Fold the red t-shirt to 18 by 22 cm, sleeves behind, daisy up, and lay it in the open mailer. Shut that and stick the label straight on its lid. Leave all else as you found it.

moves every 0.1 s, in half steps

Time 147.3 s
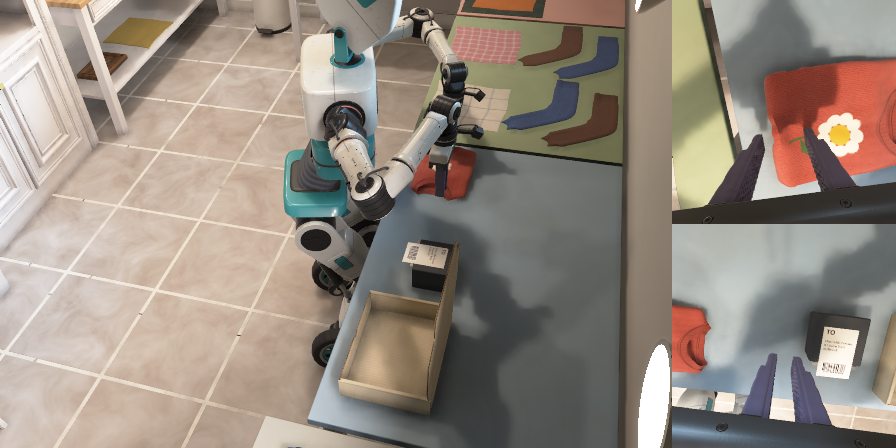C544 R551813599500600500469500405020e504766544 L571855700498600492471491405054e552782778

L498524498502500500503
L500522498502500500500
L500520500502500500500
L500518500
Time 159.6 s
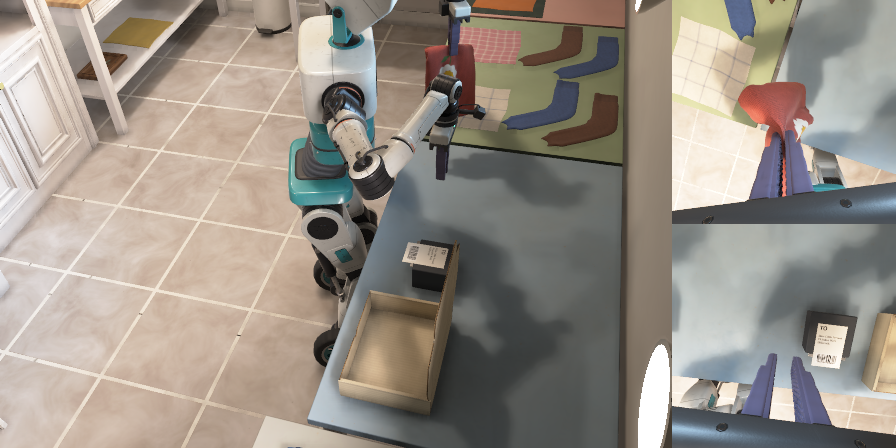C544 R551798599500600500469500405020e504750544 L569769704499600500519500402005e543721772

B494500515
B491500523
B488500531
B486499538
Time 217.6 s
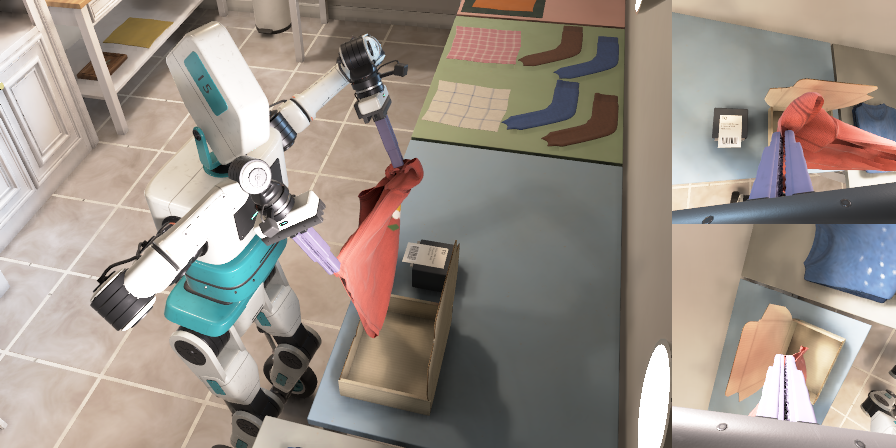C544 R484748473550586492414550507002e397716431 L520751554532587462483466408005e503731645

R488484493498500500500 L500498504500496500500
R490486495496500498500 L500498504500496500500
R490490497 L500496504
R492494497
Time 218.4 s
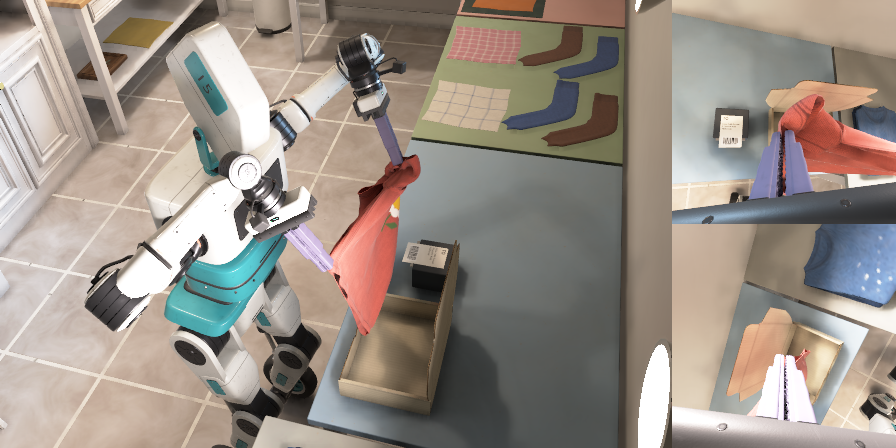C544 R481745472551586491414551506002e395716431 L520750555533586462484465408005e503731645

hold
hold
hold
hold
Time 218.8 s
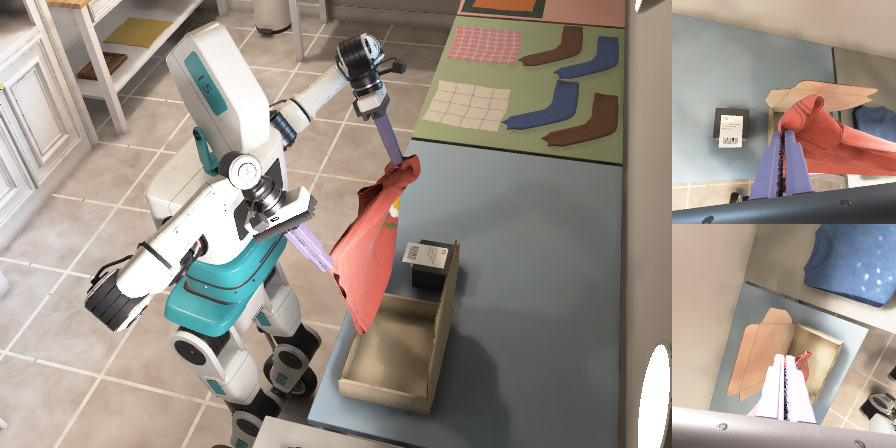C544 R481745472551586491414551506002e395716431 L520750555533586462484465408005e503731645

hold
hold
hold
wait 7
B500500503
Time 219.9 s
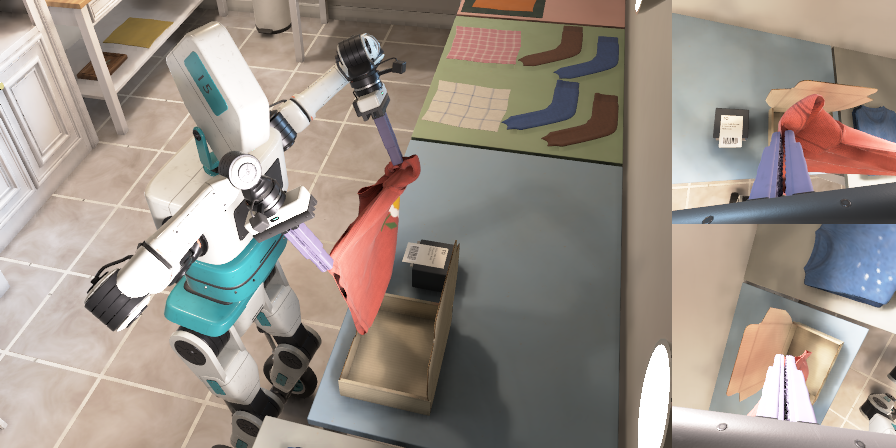C544 R481745472551586491414551506002e395715431 L520750555533586462485465408005e503731645

B500500508
B500500515
B500500521
R502500500 B500500526
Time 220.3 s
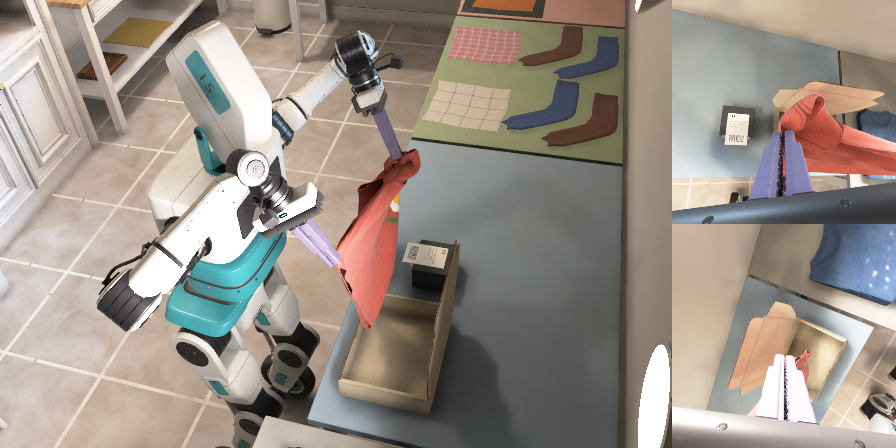C544 R485745476551586494414551502002e400716431 L520750561535586464489465407005e499731649

L500502504 B500500531
B500500537
B500500543
R500500502 B500500548
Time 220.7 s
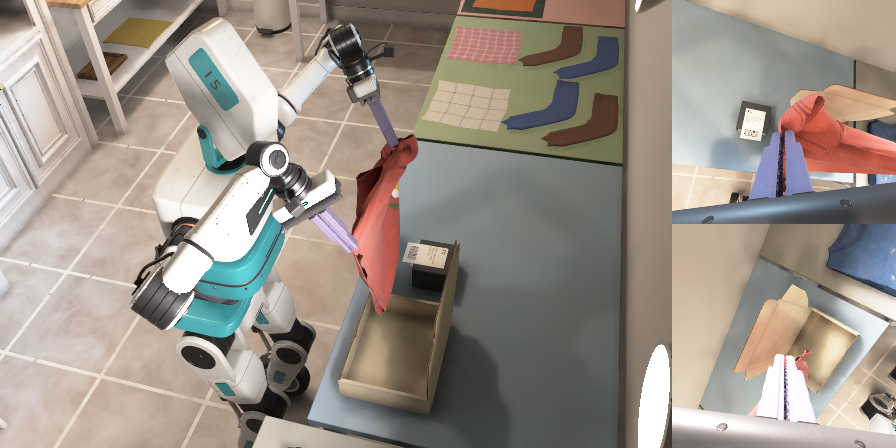C544 R493745484552586499415551493002e414715431 L519750573539586467499465406005e488731659

B500500552
B500500557
L500500502 B500500562
B500500565
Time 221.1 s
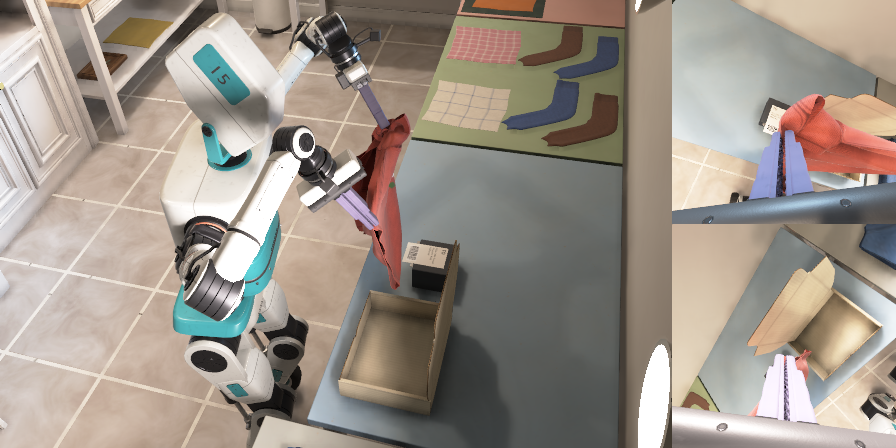C544 R505745503551586509418551476002e436715434 L513750595544586476517465408005e469731671

L500500502502498500500 B500500569
L500500502 B500500572
L500500502500498500500 B500500575
B500500578
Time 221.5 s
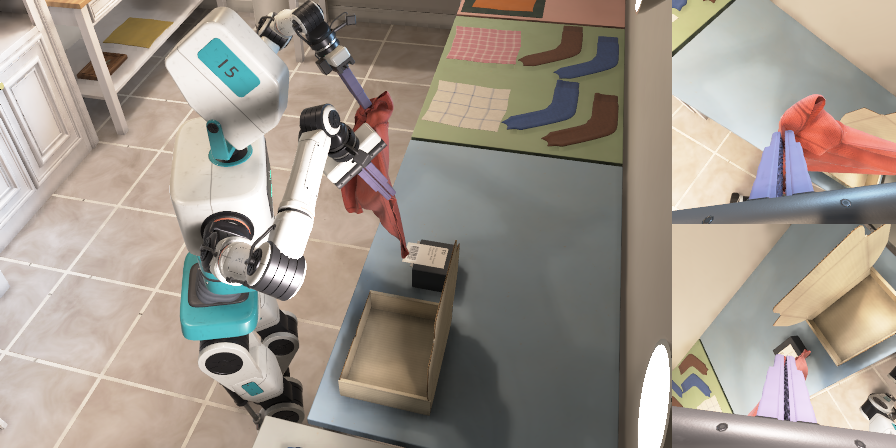C544 R513745523548586519424551461002e461715443 L503751614548586485535465413005e442731682

B500500580
R500500500 B500500582
B500500583
B500500584
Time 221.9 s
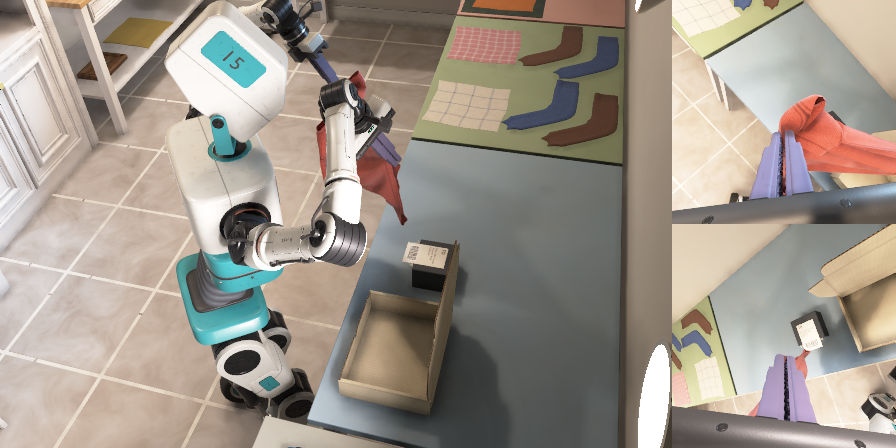C544 R518745554541586531438551441002e487715461 L483751639551586499558465426005e409731687

B500500584
B500500584
R500500500 B500500584
B500500584
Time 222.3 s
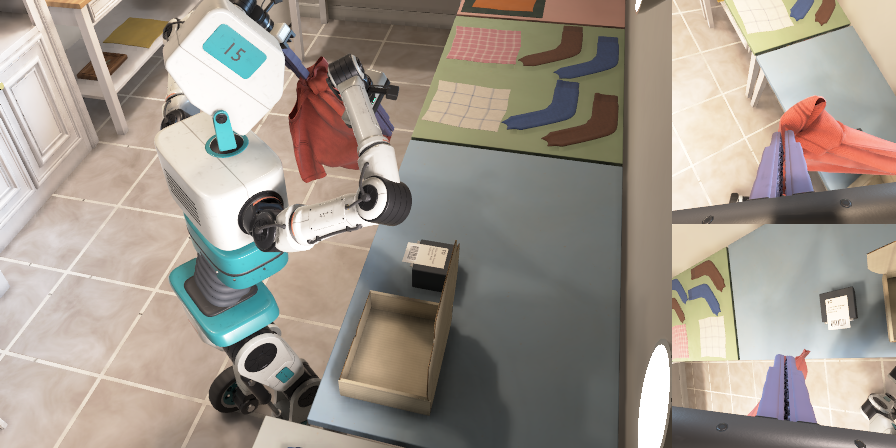C544 R515745579533586540453551428002e509715484 L462751654550586511573465441005e375731683

B500500583
B500500581
B500500578
B500500576
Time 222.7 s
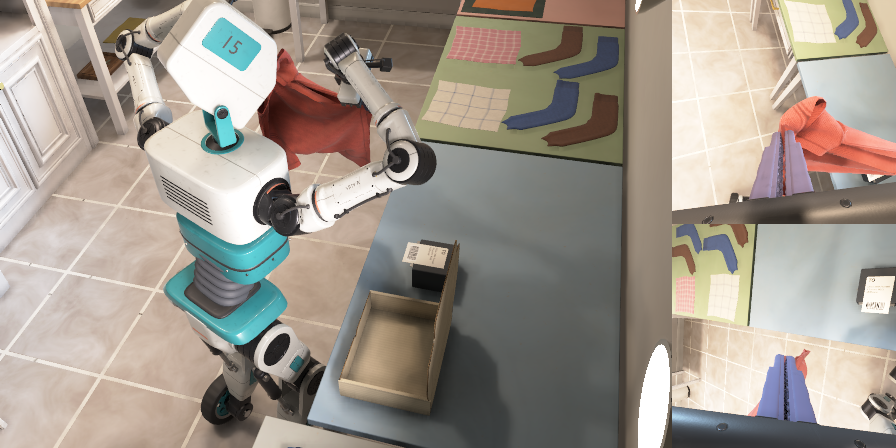C544 R506745605522586546472551419002e523715512 L436751665545586522585465461004e345731671

B500500573
B500500570
B500500567
B500500563
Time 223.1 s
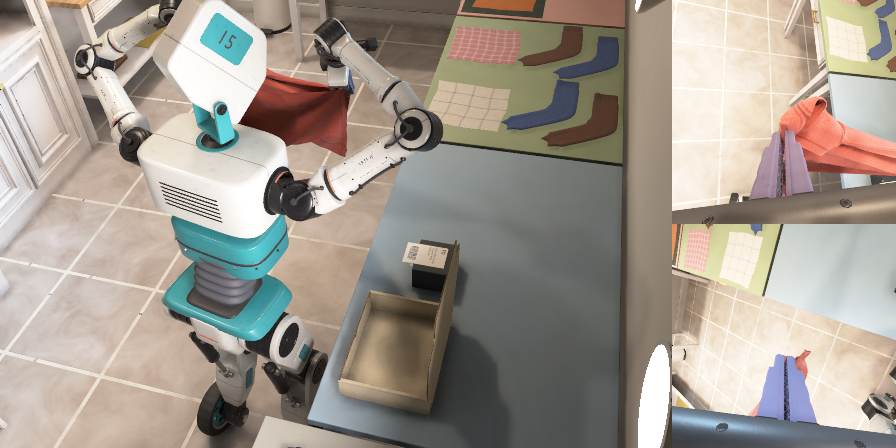C544 R491745627510586550492551415002e530715538 L409751668539586533592465483004e321731655

B500500559
B500500554
B500500550
B500500545
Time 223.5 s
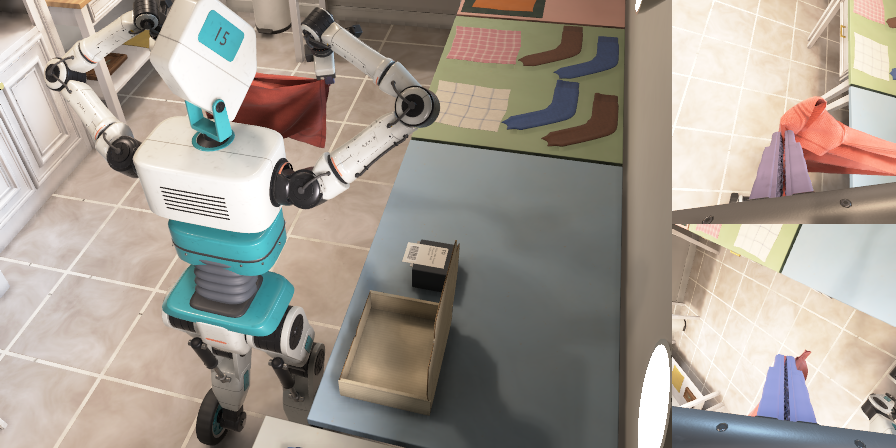C544 R480745639503586551504551414002e531715559 L392751667534586538594465496004e305731639

R502500498 B500500539
B500500533
B500500528
L502500500 B500500523
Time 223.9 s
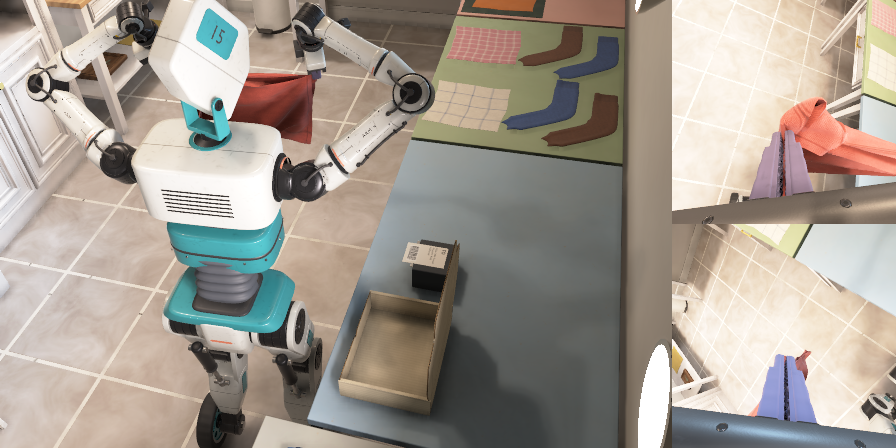C544 R470745647497586551514551415002e530715572 L379751665529586542593465507004e297731628

B500500517
R502500500 B500500511
hold
B504500501
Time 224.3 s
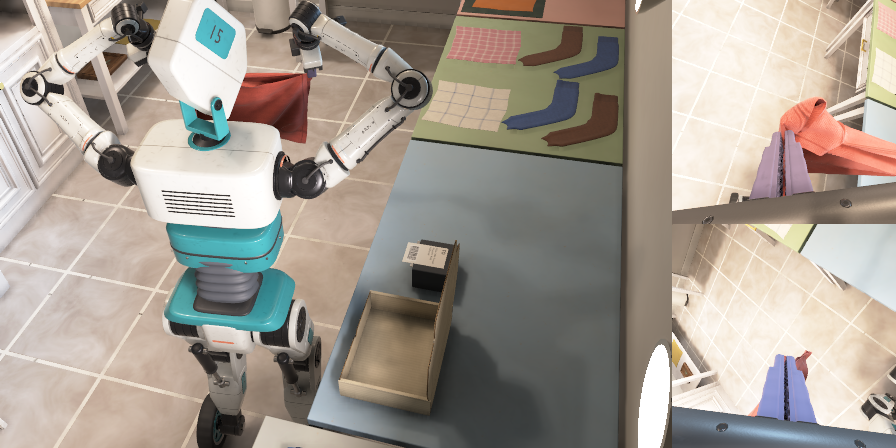C544 R467745648496586551517551416002e529715576 L377750664528586542593465510004e294731624

B513500500
R502500502 L500500504500500500500 B524500500
B534500500
B543500500
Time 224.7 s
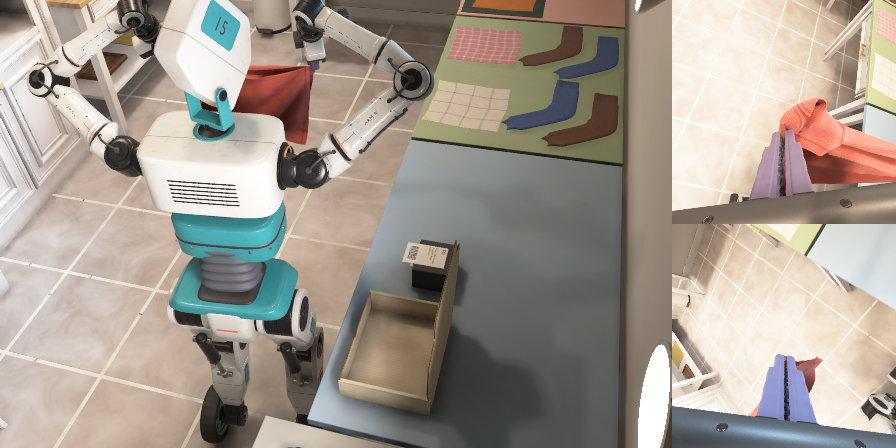C544 R469745660496586552517552416002e531715585 L379750676528586543593465509004e296731633

B551500500
B557500501
B562500501
B565500500
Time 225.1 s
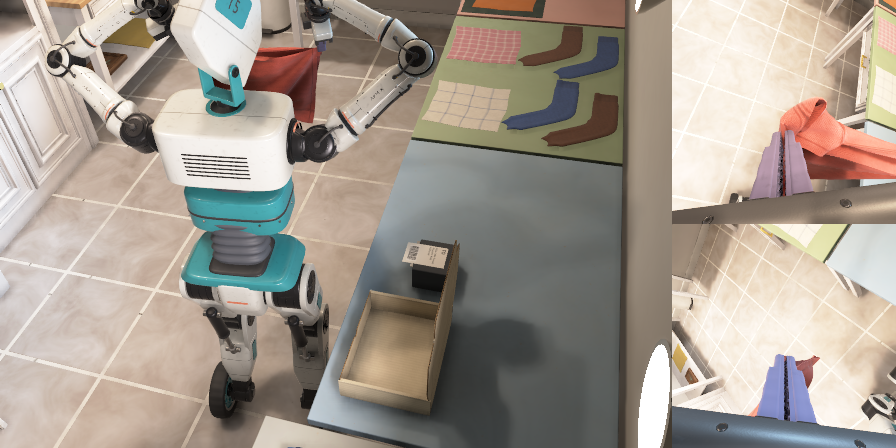C544 R474745685495586551517551416002e535715610 L383750701528586543593465509004e300731657

B567500500
B566500500
B564500500
B560500500
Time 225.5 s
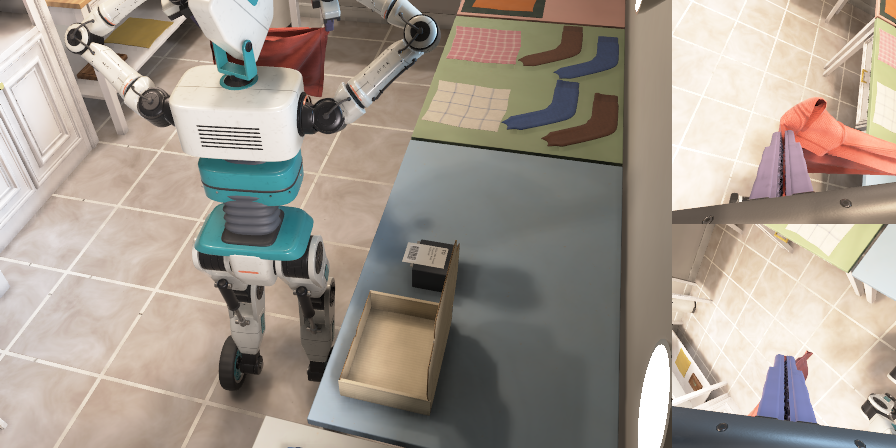C544 R478745710495586551517551416002e540715638 L387750727528586542593465510004e305731686

R500500498500500500500 B555500501
B548500501
B539500500
B530500500
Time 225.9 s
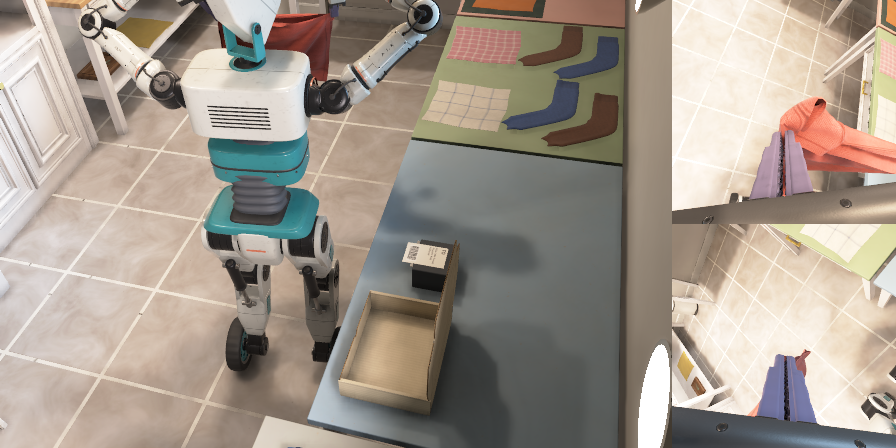C544 R482745732495586551517551416002e544715660 L391751748528586542593465510004e309731707

B520500500
B510500500
B502500498
B501500493
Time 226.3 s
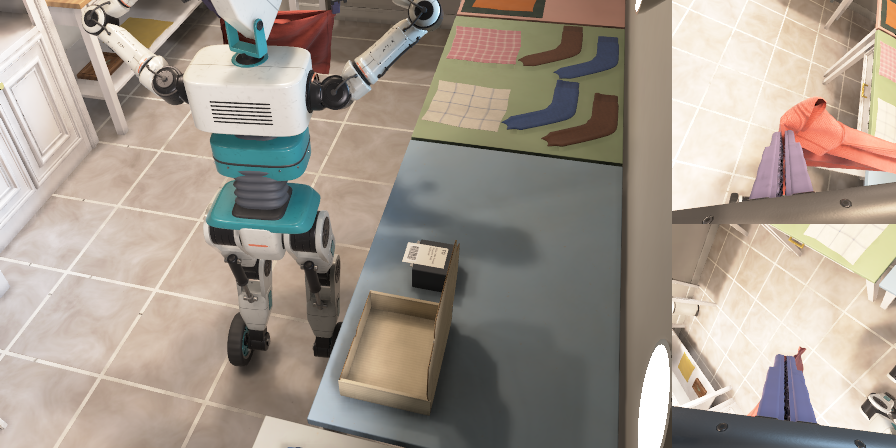C544 R483745737495586551516551416002e545715665 L392750753528586542593465509004e310731713

B503500487
B506500480
B508500474
R502500500 B510500468
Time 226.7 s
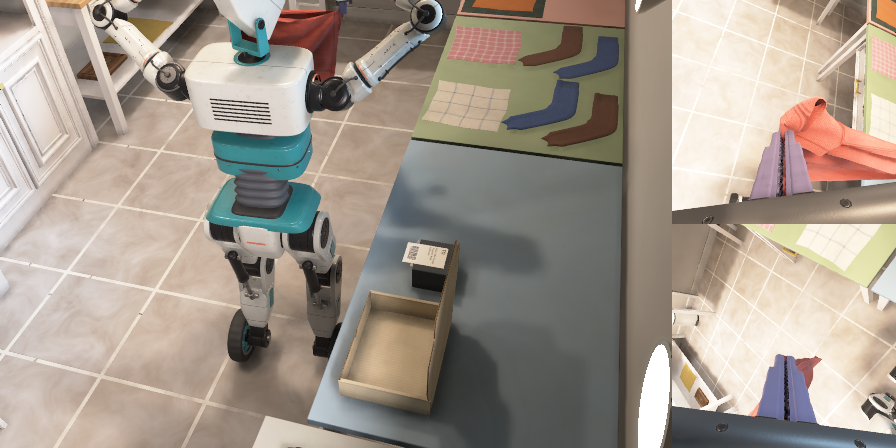C544 R490745735499586552511551415002e546716660 L400750757531586540594465503004e314731721

B511500463
R502500500 B512499457
L502500500 B513499451
L502500500 B515499446
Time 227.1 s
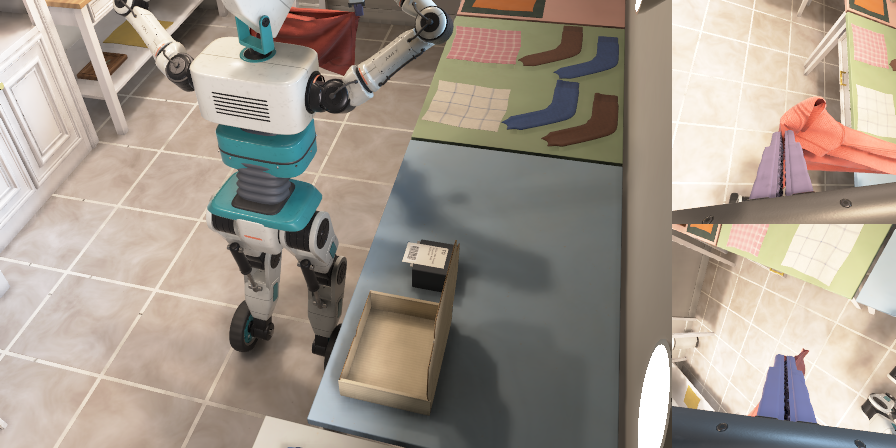C544 R501745731505586551501551414002e549716649 L415750764535586536593465492004e327731740

R502500498 B516499442
B517499437
B518499433
R502498498500502500500 B519499430
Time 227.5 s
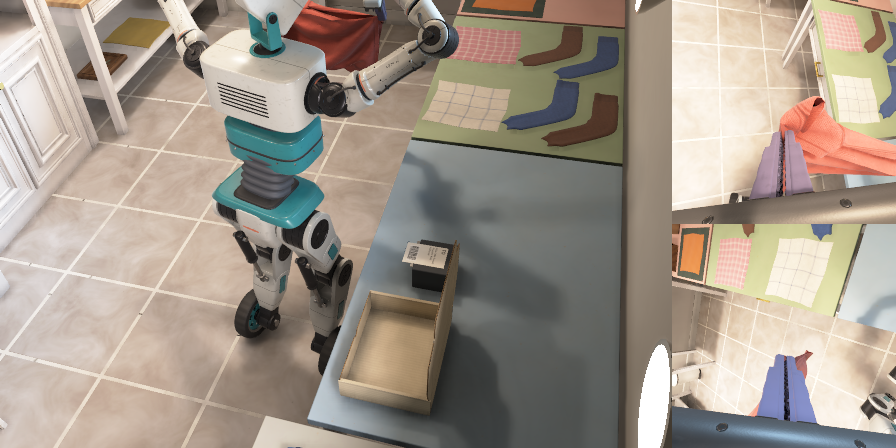C544 R521745720516586549482551416002e549716632 L443750771542586528590465472004e349731763

B520499426
L500500500 B521499423
B522498421
B522498419
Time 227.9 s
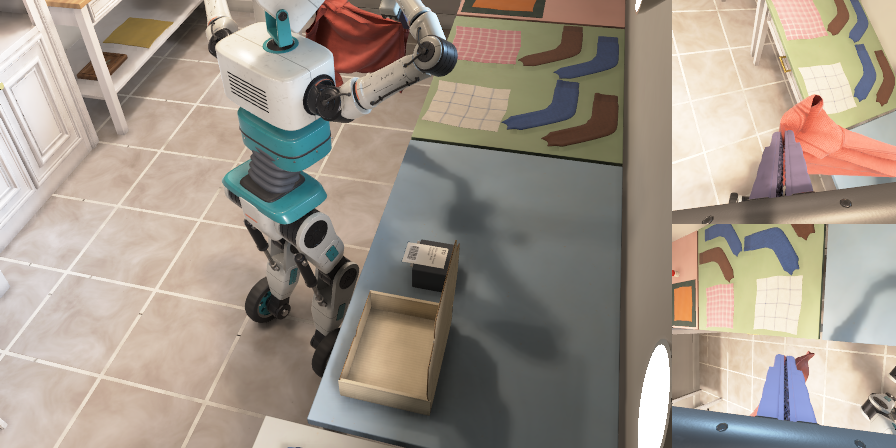C544 R539745704527586544462551423002e546716611 L476751771548586517581465452004e381731786

B523498417
B523499417
L500500500 B523498416
B523498416
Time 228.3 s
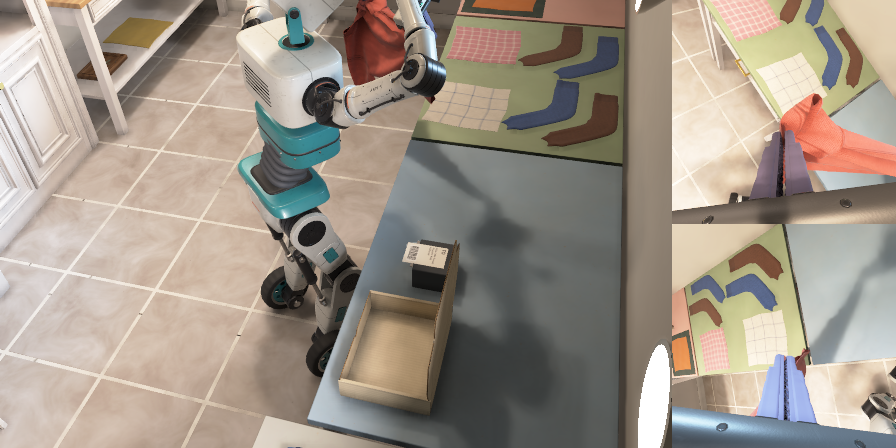C544 R553745682538586535444551435002e536716591 L509751763550586504566465433004e422731801

B523498416
B522499417
B522498418
B522498421
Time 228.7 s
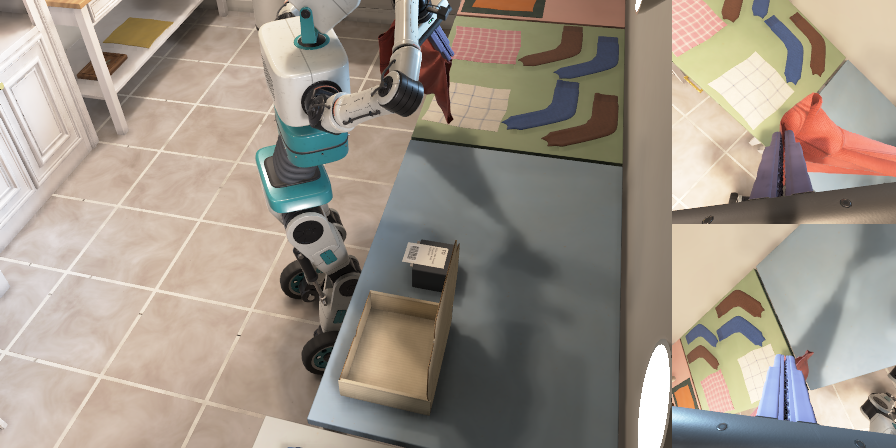C544 R561745657545586525429552451002e522716573 L539751747550586492547465419004e464731806

B522499423
B520499425
B519499428
L498498500 B519499432
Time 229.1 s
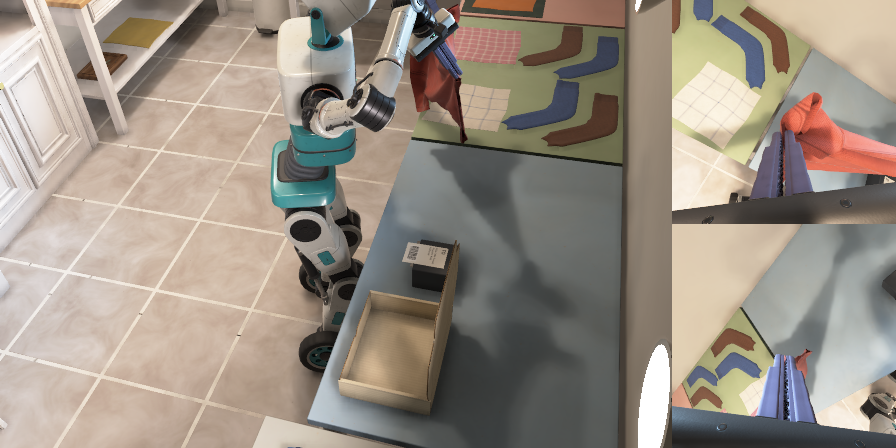C544 R563745634550586514420551468002e506716561 L562751726547586481527465410004e503731800

B518499436
B516499441
R500500500 B515499445
B514499450
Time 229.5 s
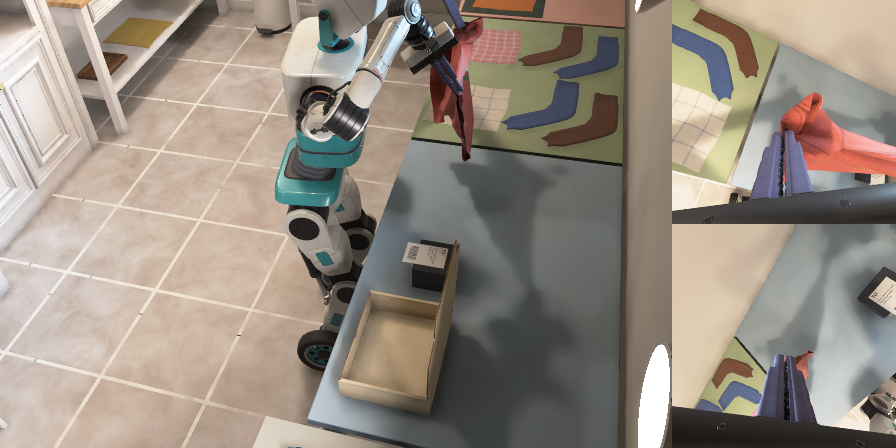C544 R561745616551586505416551483002e491716554 L576750707543586473511465407004e533731790

L500500502 B512499455
B511500461
B509500467
B507500473
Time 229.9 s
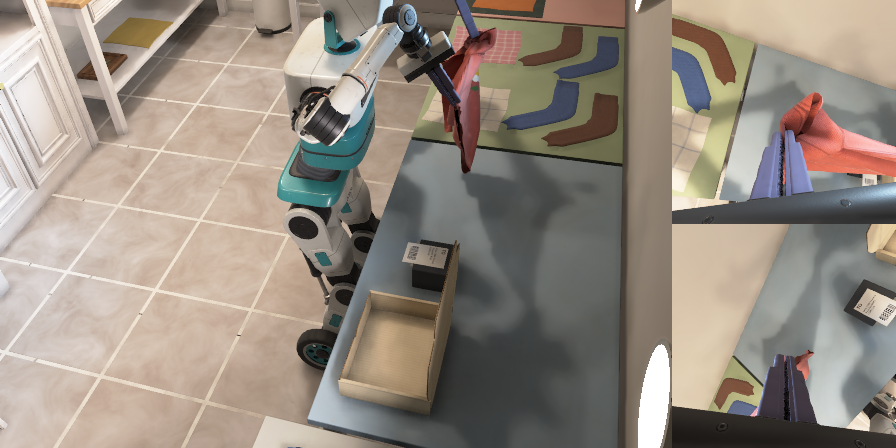C544 R558745605552586499415551493002e481716551 L584751693539586468500465406004e551731780

R500500500 B506500478
B504500484
R500500502 L500500504 B502500491
hold
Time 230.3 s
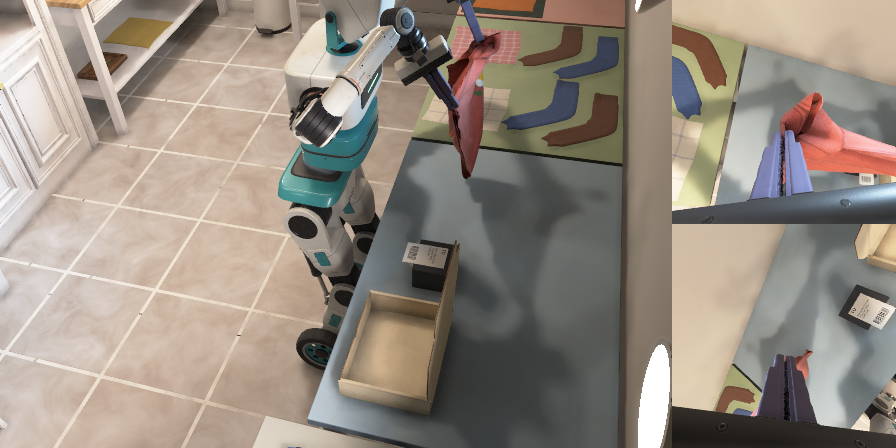C544 R557745601551586497414551496002e477715550 L586750688538586466496465406004e558731775

hold
hold
hold
R500500500
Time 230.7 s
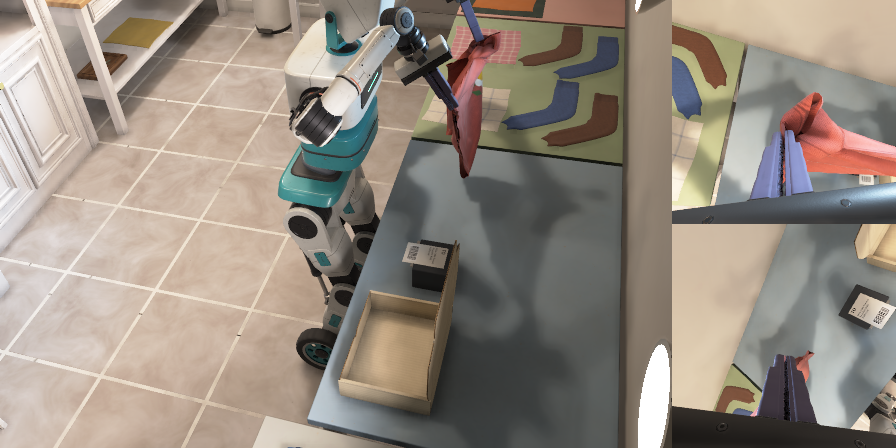C544 R557745601551586497414551496002e477715550 L586750689538586466496465406004e558731776

hold
hold
hold
hold
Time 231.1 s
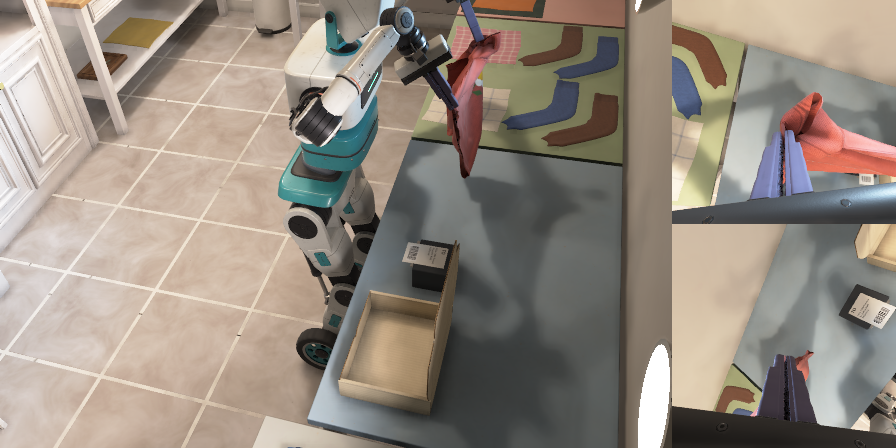C544 R557745601552586497414551496002e477715550 L586750689538586466497465406004e558731776

hold
hold
hold
hold
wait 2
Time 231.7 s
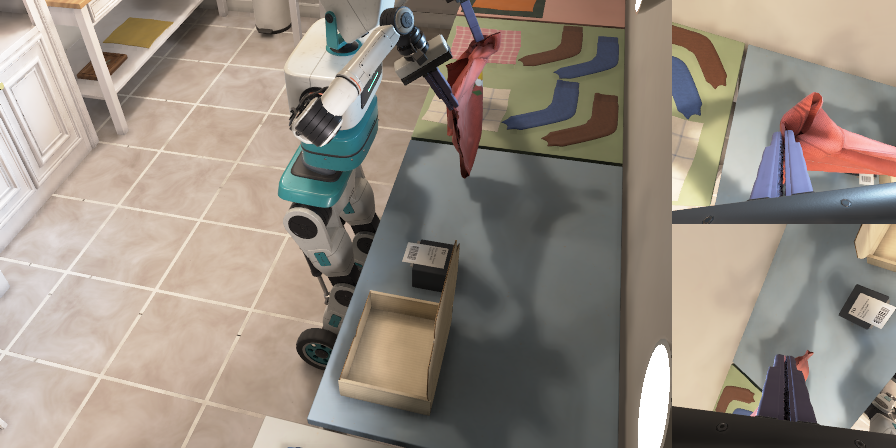C544 R557745601551586497414551496002e477715550 L586750689538586466496465406004e558731776

hold
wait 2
R508500498 L508500498
R516500495 L514502495
R520502493 L520504495
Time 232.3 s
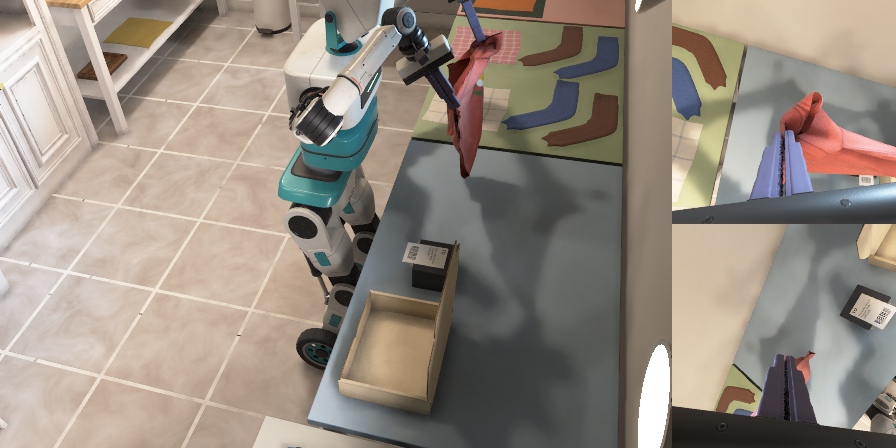C544 R558745601551586497414551496002e478715550 L587750688538586466497465406004e558731775

R520502493500502498500 L522504495500500498500
R522500493 L522502495500500496500
R525500490 L524502493
R529500490500500496500 L530504492502500498500
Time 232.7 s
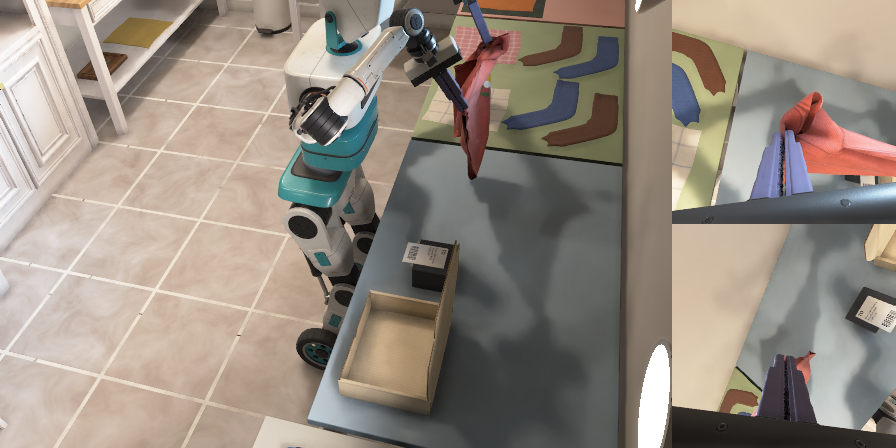C544 R563745599552585497415552497002e480715551 L592751687539586466496465406004e560732774

R533502490 L533506490502500498500
R537502488500502496500 L535506490502500496500
R541502487 L539508490
R545504487498502496500 L545510487500500496500
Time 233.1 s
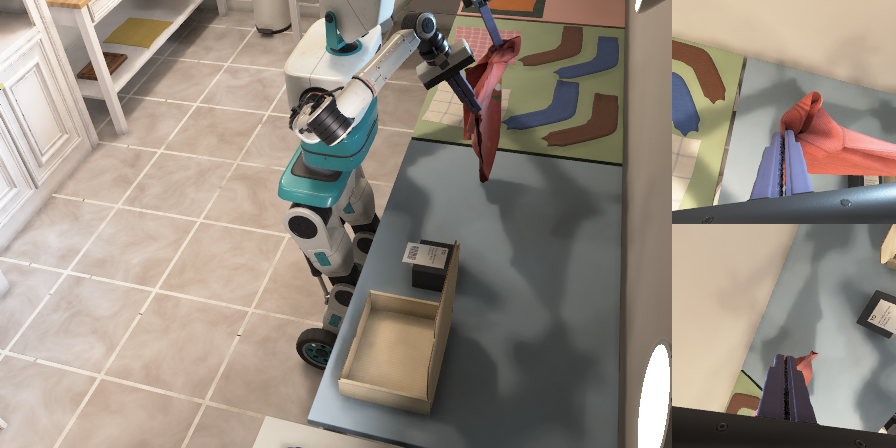C544 R570746597554584496416554497002e484716551 L599753685540585467495466406004e562732771

R549504485498502496500 L549510487500498494500
R553506483500502496500 L551512485502498494500
R557506482500502494500e521500509 L555512483502500494500e511498483
R561506480500504494500 L559514482502500494500
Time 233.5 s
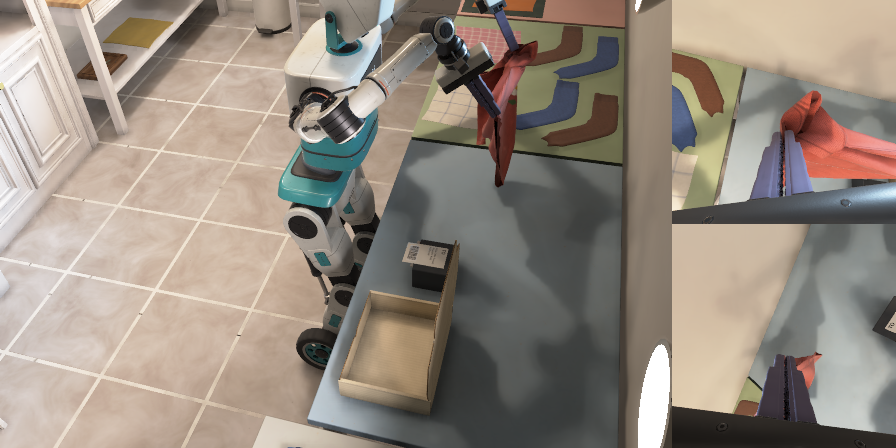C544 R583747593556583495417556498002e489716553 L611756681543584468495467406004e565733767

R561504482500504494500 L559514482
R563506482500502494500 L561516482500500494500
R565508480500502494500 L563516482501500492500
R565508478500502494500 L563518482
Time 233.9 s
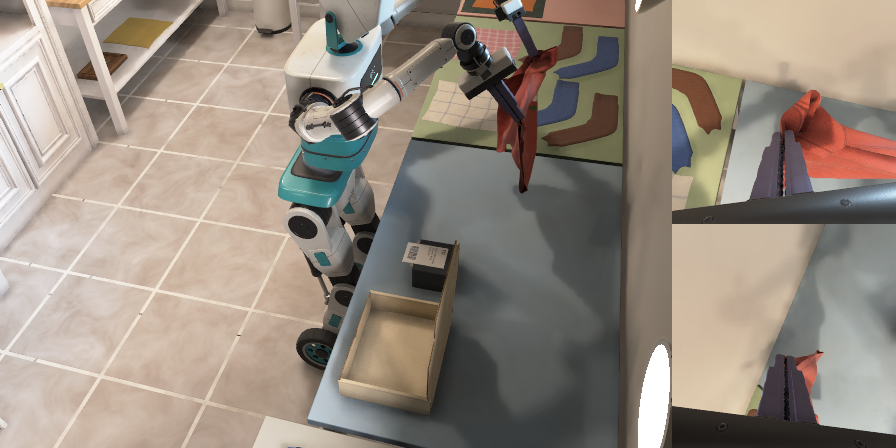C544 R597749589559581494419559499002e497717556 L625759677546583468494468406004e569734762

R563510480500502494500 L563518482502500494500
R563510480498502494500 L561520482501502492500
R561510482498502494500 L559520482501502492500
R559510482500504494500 L557522482502502494500
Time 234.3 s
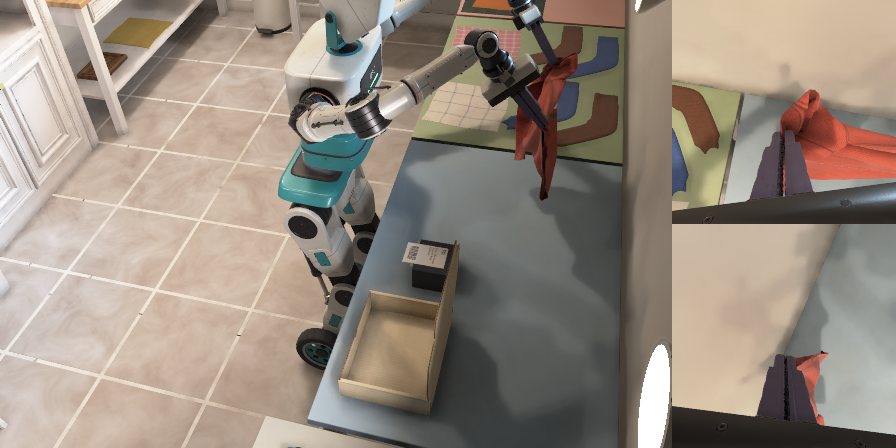C544 R611751585561579493421561500002e505719559 L638763673549581469491469405004e572736756

R555510483500504494500 L555522485502502494500
R551510483498502494500e525504516 L551522485502500494500
R547510485498502494500 L547520485502500494500
R543510487 L543518487
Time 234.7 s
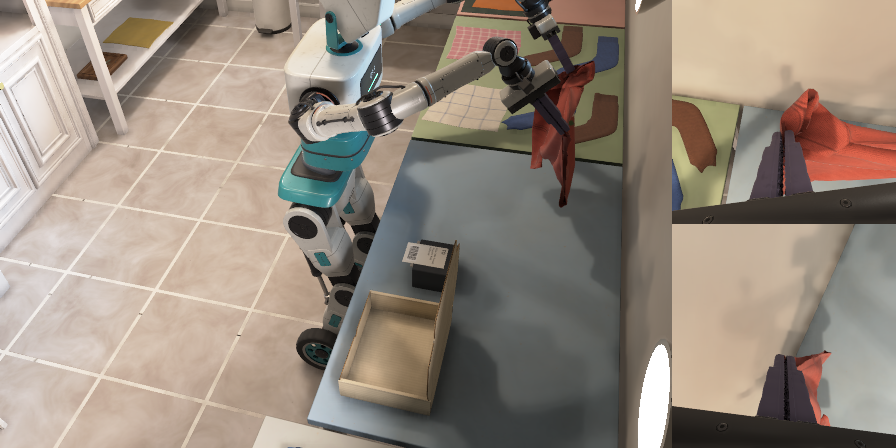C544 R622754582563577491423564501002e511721563 L649768670552580470489471405004e575739749

R541510487500502496500 L539516490502502496500
R537508488 L535516490502502496500
R531506490500500496500 L532514492
R526506492 L528514492502500496500
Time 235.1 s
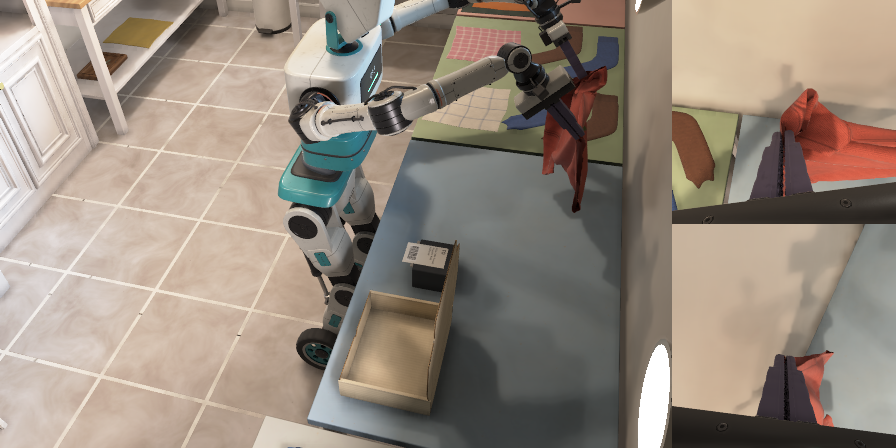C544 R631756580565576491424565501002e517724566 L657772667553579469488472405004e577740744

R523506491498502496500 L524512493
R522506493 L522510495
R520504493 L520510495500500498500
R518504493 L518508495500500496500
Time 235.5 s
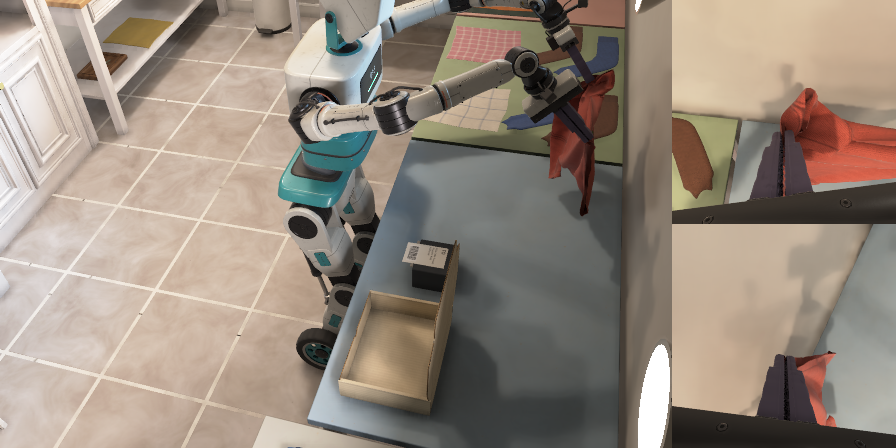C544 R635757578566574490425566501002e520725569 L662775666554579470487472405004e578742741

R514504495500502498500 L514508497
R508502498 L508504498
hold
hold
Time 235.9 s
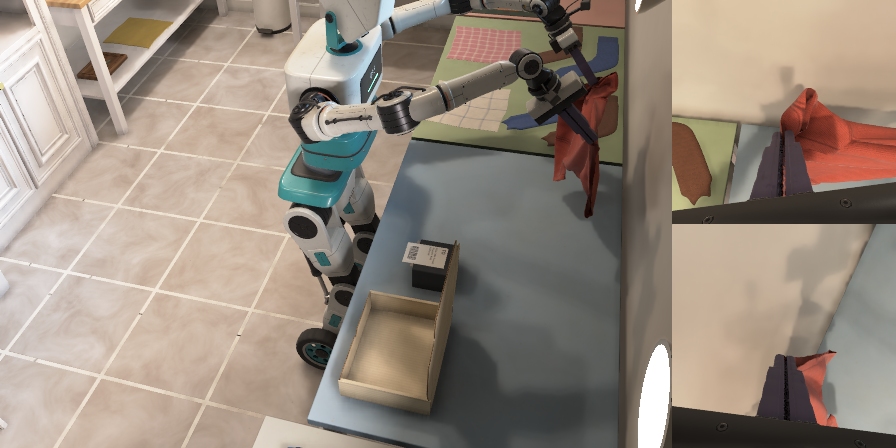C544 R637758578566574489426567501002e521726570 L664776665555578470487472405004e578742739

L500500502
hold
hold
hold
